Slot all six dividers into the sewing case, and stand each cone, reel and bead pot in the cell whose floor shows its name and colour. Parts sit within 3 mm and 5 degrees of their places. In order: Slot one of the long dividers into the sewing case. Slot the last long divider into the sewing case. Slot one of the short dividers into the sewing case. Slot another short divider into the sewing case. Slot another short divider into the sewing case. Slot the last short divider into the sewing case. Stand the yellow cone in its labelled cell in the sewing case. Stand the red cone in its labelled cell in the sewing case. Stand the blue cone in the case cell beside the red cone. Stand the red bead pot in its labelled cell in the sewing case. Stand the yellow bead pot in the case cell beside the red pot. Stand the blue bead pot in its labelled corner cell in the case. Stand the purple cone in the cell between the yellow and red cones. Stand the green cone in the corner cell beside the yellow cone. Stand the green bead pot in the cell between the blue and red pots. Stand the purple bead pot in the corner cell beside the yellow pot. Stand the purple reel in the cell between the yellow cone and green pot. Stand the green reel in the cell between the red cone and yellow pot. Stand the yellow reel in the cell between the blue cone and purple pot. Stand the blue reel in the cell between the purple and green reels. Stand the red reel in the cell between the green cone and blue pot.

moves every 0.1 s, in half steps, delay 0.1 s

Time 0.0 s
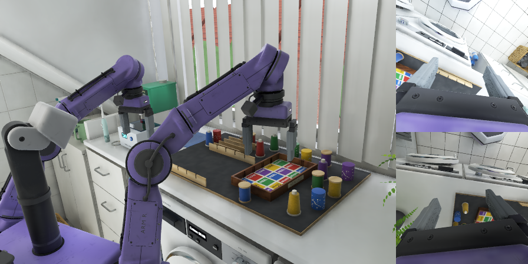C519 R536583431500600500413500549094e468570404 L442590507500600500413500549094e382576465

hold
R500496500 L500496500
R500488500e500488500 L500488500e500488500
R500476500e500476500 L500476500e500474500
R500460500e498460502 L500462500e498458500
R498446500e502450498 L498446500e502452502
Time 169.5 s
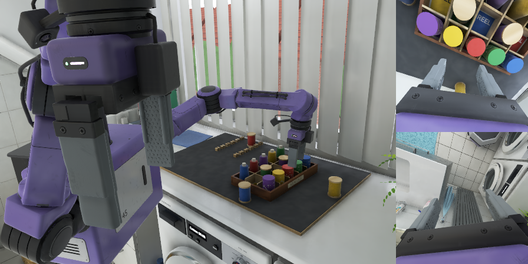C519 R482536315500600500532500595094e443523376 L582628508497600502554500584065e509573541

L630504430486464471500
L608506444489470475500
L576506463491480479500
L547506479495488486500
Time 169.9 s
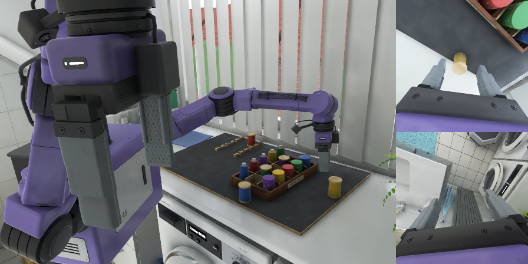C519 R482537315500600500532500595094e443523376 L602628498511599495538500593065e518573529

L525504489
hold
L504502498
hold
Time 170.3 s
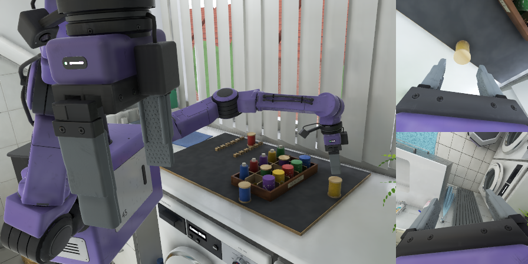C519 R482536315500600500532500595094e443523376 L606629496516599494534500594065e519573527

hold
hold
hold
L500528500
L500554498
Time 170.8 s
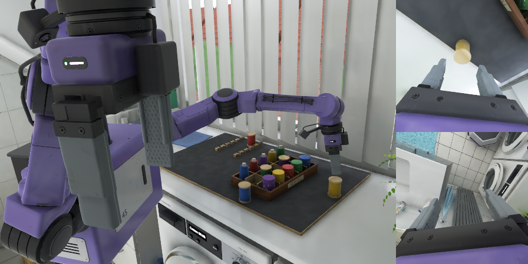C519 R482536315500600500532500595094e443523376 L607629496516599494534500594065e519573527

L500570498
L500566500
L500550500
L500532502
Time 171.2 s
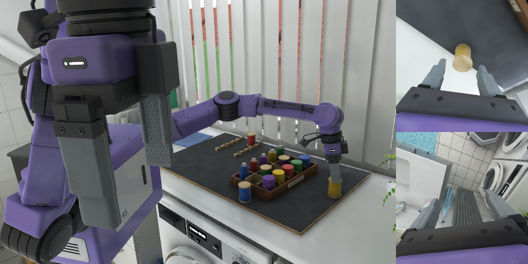C519 R482536315500600500532500595094e443523376 L607639496516599494534500594065e519577527

L500516500
hold
hold
hold
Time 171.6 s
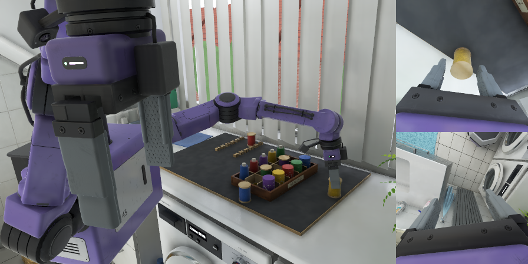C519 R482536315500600500532500595094e443523376 L607642496516599494534500594065e520577527

hold
L500500500500498500460
L500500500500498500460
L500500500500500500460
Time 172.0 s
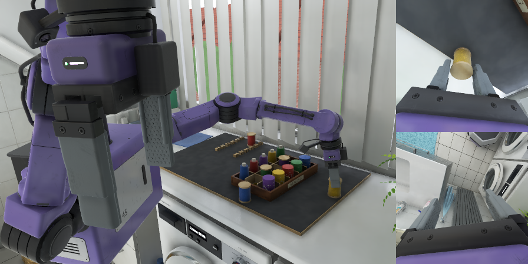C519 R482536315500600500532500595094e443523376 L607642496516599494534500594042e520577527

L500500500500500500490
L498486500500500500490
L496462500500500500490e496492506
L488434503e487484517
L471412508500498500500e476472531
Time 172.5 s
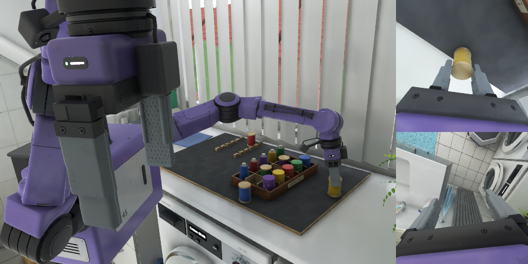C519 R482536315500600500532500595094e443523376 L607639496516599494534500594042e519576528

L449406515500494500500
L424412523500490500500
L400428530500488502500
L378446537500486502500
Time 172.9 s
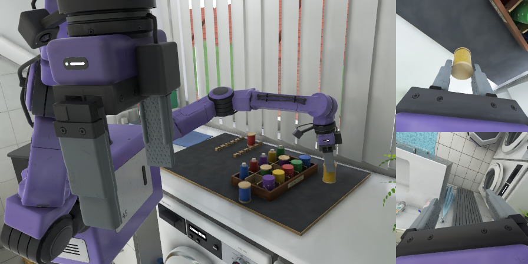C519 R482536315500600500532500595094e442523376 L599625498517598495530500595042e511571538

L363464540500484502500
L355480541500484502500e404542602
L351492541500484502500e406568593
L351498543500484504500
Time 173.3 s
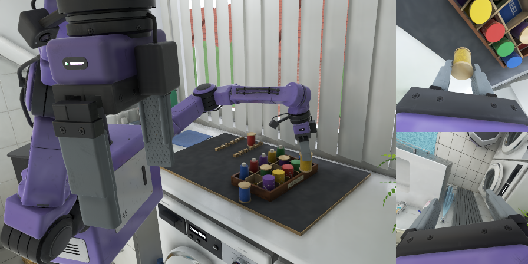C519 R482536315500600501532500595094e442523376 L578619504518598496522500598042e496576555

L353502543500484504500
L357506541502484504500
L372516536502484502500
L394530530502488502500
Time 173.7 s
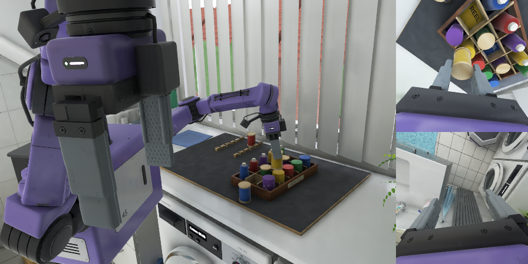C519 R482536315500600500532500595094e443523376 L555619511518598497514500599042e481592564

L425540522502490502500
L455544511
L478540505
L492532502
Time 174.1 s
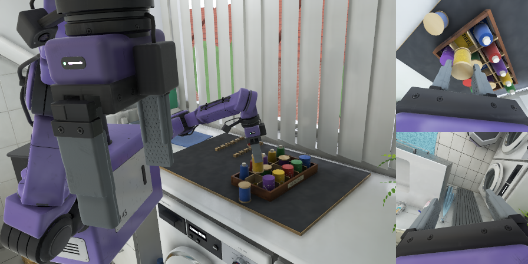C519 R482536315500600500532500595094e443523376 L543625514518598499509500600042e474602566

L498520502
L498510500
hold
hold
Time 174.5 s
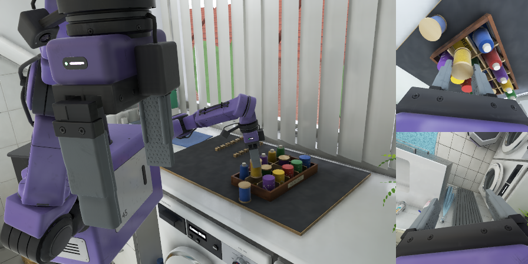C519 R482536315500600500532500595094e443523376 L542628515517599499508500600042e473603566

hold
L500522500
L500542500
L498558500
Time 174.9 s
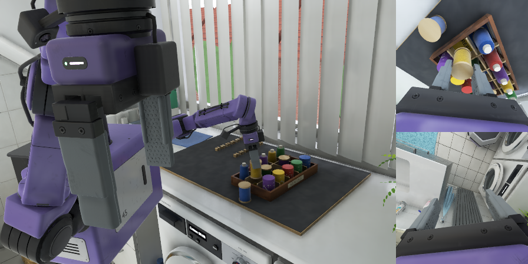C519 R482536315500600500532500595094e443523376 L542631515517599499508500600042e472604566

L500558500
L500548500
L500534500
hold
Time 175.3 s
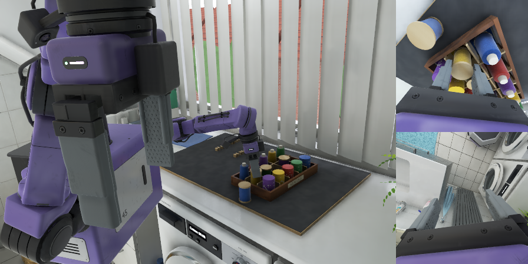C519 R482536315500600500532500595094e443523376 L542639515517599499508500600042e470607566

L498508500
hold
hold
hold
L500502500500500500522
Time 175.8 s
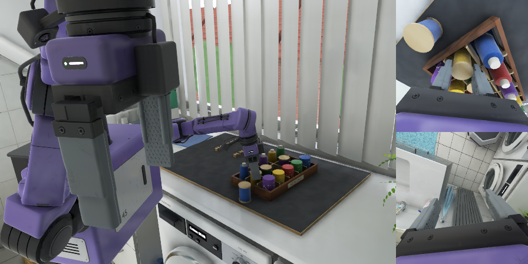C519 R482536315500600500532500595094e443523376 L542640515517598499508500600042e469608566

hold
hold
hold
L500494500
L500476500
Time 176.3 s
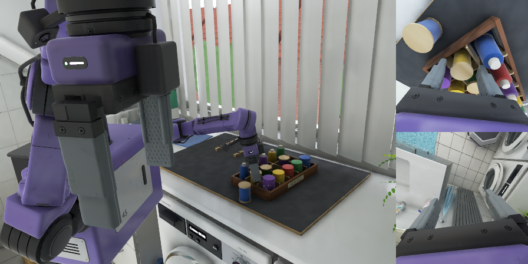C519 R482536315500600500532500595094e443523376 L542641515517599499508500600064e469608566

L498454498
L491442487500500504500
L480442473500500508500
L459456443501500516500
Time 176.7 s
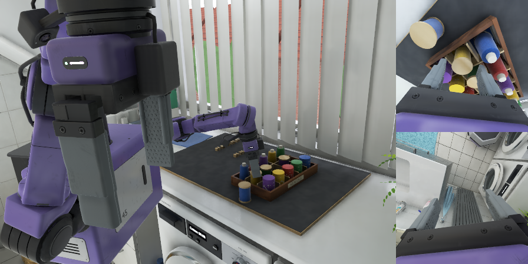C519 R482536315500600500532500595094e443523376 L541634514517599499508500600064e472604566

L441472418503500524500
L437486414502500526500
L446494427501500522500
L461498450501500516500
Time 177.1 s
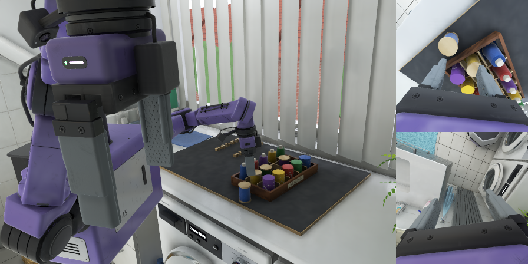C519 R482536315500600500532500595094e443523376 L533629502505600500508499600064e480594565

L476498470
L487498485
hold
hold
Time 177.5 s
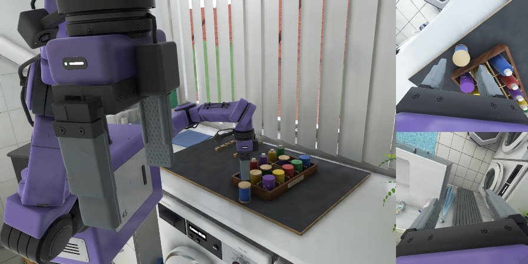C519 R482536315500600500532500595094e443523376 L529629497500600501508499600064e482591564

hold
hold
L500528500
L500556500
L498570500
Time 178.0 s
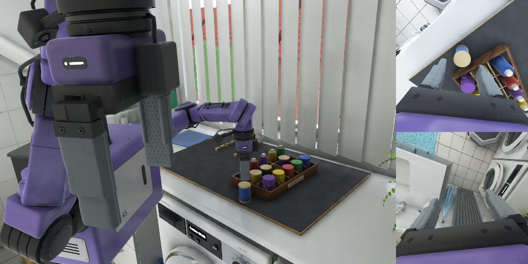C519 R482536315500600500532500595094e443523376 L529631497500600500508500600064e482592564

L498566500
L500550500
L500534500
hold
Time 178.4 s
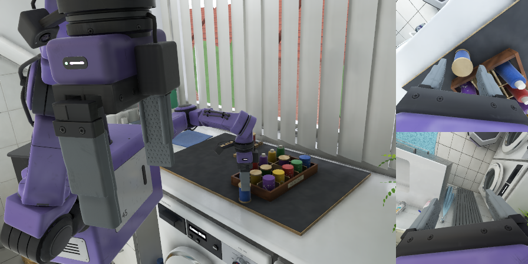C519 R482536315500600500532500595094e443523376 L529641497500600501508500600064e481594565

hold
hold
hold
L500500500500500500460
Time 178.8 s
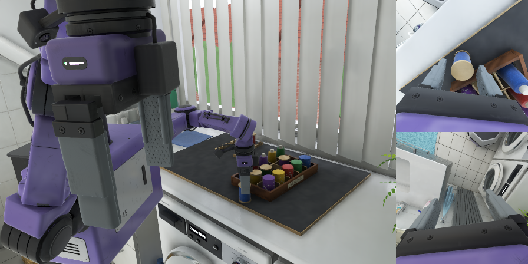C519 R482536315500600500532500595094e443523376 L529642497500600500508500600064e480594565

L500500500500500500460
L500500500500500500460
L500500500500500500460
L500496500500500500490
L500474502500500500490
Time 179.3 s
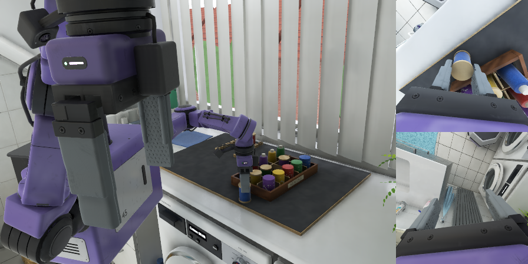C519 R482536315500600500532500595094e443523376 L529642497500600500508500600042e480594565

L502446504500500500490
L509414511
L519396519
L534396534
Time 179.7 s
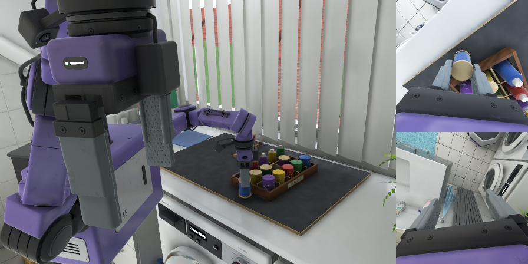C519 R482536315500600500532500595094e443523376 L530634498500600500508500600042e481593565

L549406551
L568426570
L581446585
L594468598500500500500
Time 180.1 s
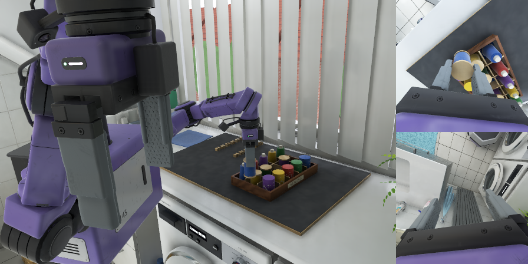C519 R482536315500600500532500595094e443523376 L538619506500600500508500600042e483590564

L600488604
L602506606
L596522602
L581536585
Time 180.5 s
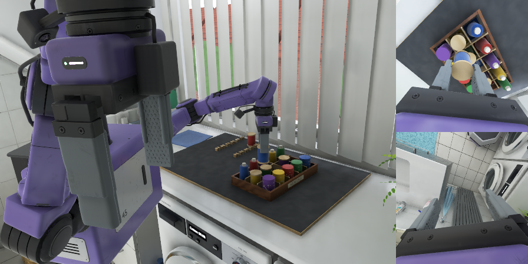C519 R482536315500600500532500595094e443523376 L554617522499600499508501600042e485587563

L562548566
L538552542
L521550523
L508540508
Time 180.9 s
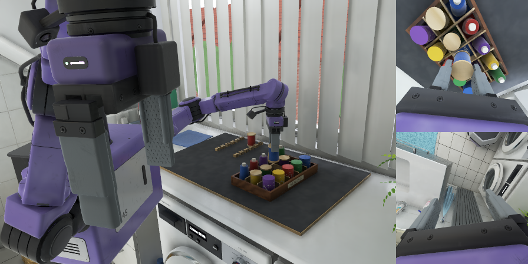C519 R482536315500600500532500595094e443523376 L563624532499600500508500600042e487586562

L502528504
L500516500
hold
hold
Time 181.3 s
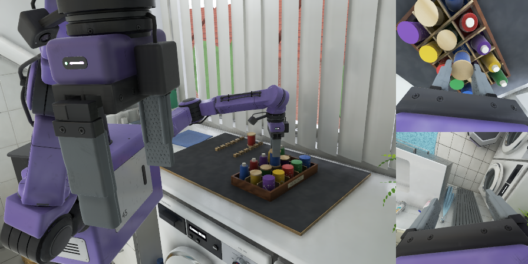C519 R482536315500600500532500595094e443523376 L564628533500600500508500600042e486587562

hold
hold
L500520500
L500542500
L500558500
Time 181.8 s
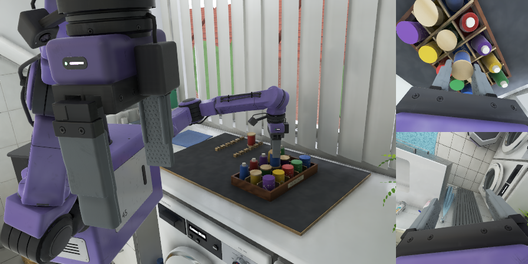C519 R482536315500600500532500595094e443523376 L564630533500600500508500600042e486588562

L500558500
L500546500
L500534500
L500518500
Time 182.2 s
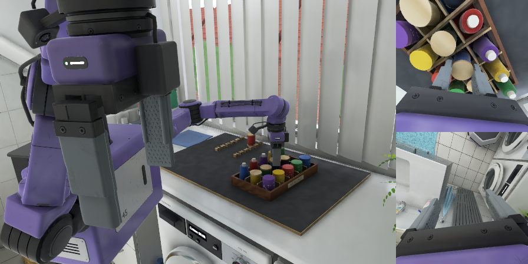C519 R482536315500600500532500595094e443523376 L564639533499600500508500600042e486589563

hold
hold
hold
hold
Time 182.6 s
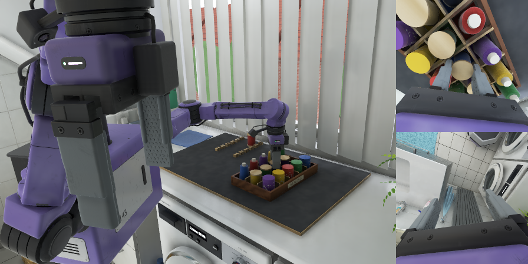C519 R482536315500600500532500595094e443523376 L564640533500600500508500600042e485589563

L500502500500500500522
hold
hold
hold
L498486500
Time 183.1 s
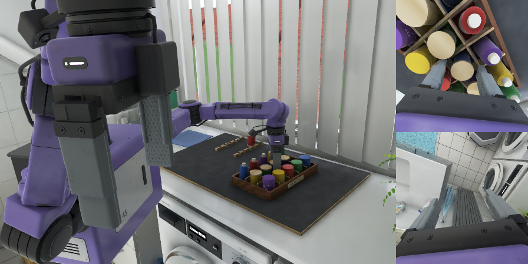C519 R482536315500600500532500595094e443523376 L564640533500600500508500600064e485589563

L498464500
L500442508500498500500
L499432520500494500500
L495434546500488498500
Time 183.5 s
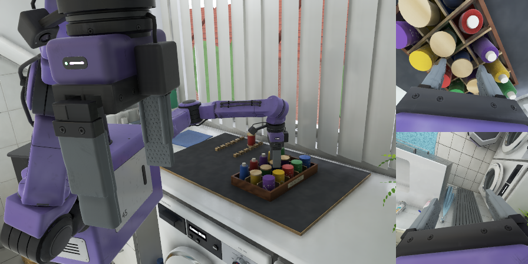C519 R482536315500600500532500595094e443523376 L564635534500600500508500600064e485589563

L491444580500480496500
L489456612500472494500
L488468636500466492500
L485478645500464492500
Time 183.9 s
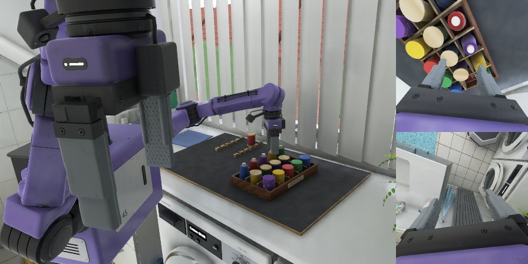C519 R482536315500600500532500595094e443523376 L563626546503600500497500600064e481592565

L485486651502462492500
L483492653502460492500
L485496655504460492500
L483500657504460492500
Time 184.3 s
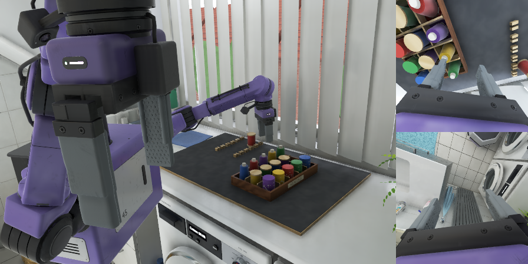C519 R482536315500600500532500595094e443523376 L560623570507600501476501597064e477597566

L483502657504460492500
L483504657506460492500
L483506655506460492500
L485510653508462492500
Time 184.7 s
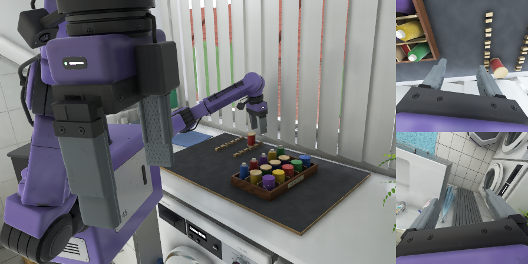C519 R482536315500600500532500595094e443523376 L558624594511599504456501590064e477596566

L485518649506462492500
L486522627506468494500
L490522596506476496500
L494518560
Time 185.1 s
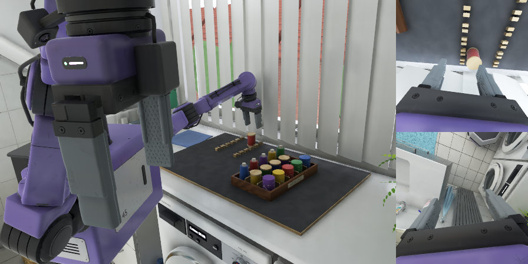C519 R482536315500600500532500595094e443523376 L555627616512599508439501579064e483590564

L496514532506492498500
L499508516
hold
hold
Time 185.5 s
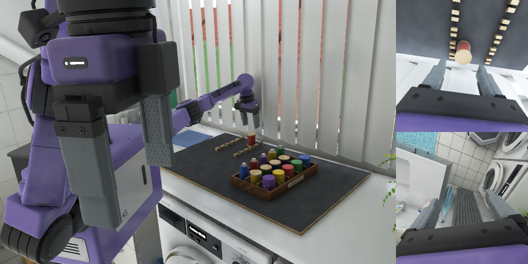C519 R482536315500600500532500595094e443523376 L555629622513599511435500576064e484589564

hold
hold
hold
L502528500
L502556500
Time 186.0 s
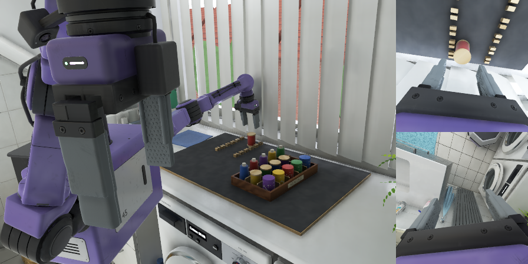C519 R482536315500600500532500595094e443523376 L555629622513599511435500576064e484589564

L502572500
L500566500
L500548500
L500532500
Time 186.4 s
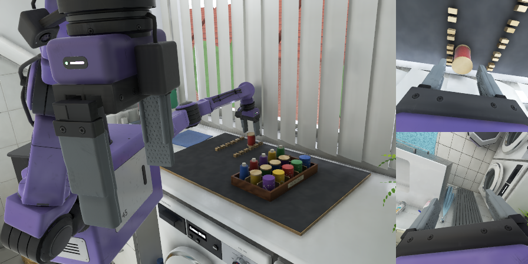C519 R482536315500600500532500595094e443523376 L555640622512599511435499576064e482592564

hold
hold
hold
hold
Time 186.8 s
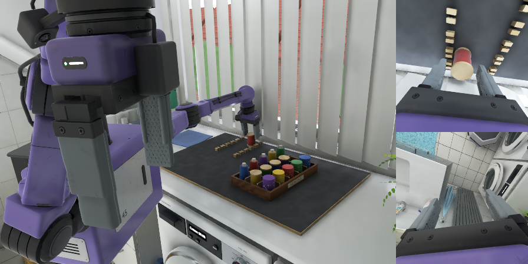C519 R482536315500600500532500595094e443523376 L555642622513599511435500576064e482592564

L500500500500500500460
L500500500500500500460
L500500498500500500460
L500500498500500500490
